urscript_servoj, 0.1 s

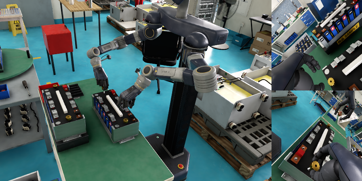R joints 55 61 -84 82 96 -78 -72, 455 -170 159, 0 3 -100, -7 100 3, 19, tips 15 31 124, 24 65 125, 7 65 125, -10 42 56, -22 42 51. L joints 55 94 -109 122 43 -59 80, 447 168 230, 3 0 -100, -100 9 -3, 35, tips 15 -22 124, 24 -72 125, 6 -72 125, -10 -41 65, -22 -39 59. Torso joints 678. Base. Camera 869 1010 962, -41 -73 -55, -89 46 6
servoj([0.9541, 1.0559, -1.4718, 1.4358, 1.6829, -1.3547, -1.2604]) # right
rq_move(204) # right
set_thumb([0.015, 0.031, 0.124]) # right
set_index([0.024, 0.065, 0.125]) # right
set_middle([0.007, 0.065, 0.125]) # right
set_ring([-0.010, 0.042, 0.056]) # right
set_little([-0.022, 0.042, 0.051]) # right
servoj([0.9580, 1.6397, -1.8987, 2.1306, 0.7481, -1.0300, 1.3881]) # left
rq_move(162) # left
set_thumb([0.015, -0.022, 0.124]) # left
set_index([0.024, -0.072, 0.125]) # left
set_middle([0.006, -0.072, 0.125]) # left
set_ring([-0.010, -0.041, 0.065]) # left
set_little([-0.022, -0.039, 0.059]) # left
set_torso([0.678])
set_base([0.000, 0.000, 0.0000])

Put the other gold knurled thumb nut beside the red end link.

servoj([0.9716, 1.0455, -1.4802, 1.4572, 1.6586, -1.3306, -1.2279]) # right
rq_move(243) # right
set_thumb([0.016, 0.056, 0.115]) # right
set_index([0.022, 0.054, 0.122]) # right
set_middle([0.006, 0.052, 0.120]) # right
set_ring([-0.011, 0.041, 0.057]) # right
set_little([-0.021, 0.041, 0.052]) # right
rq_move(161) # left
set_ring([-0.010, -0.041, 0.066]) # left
set_little([-0.021, -0.040, 0.059]) # left
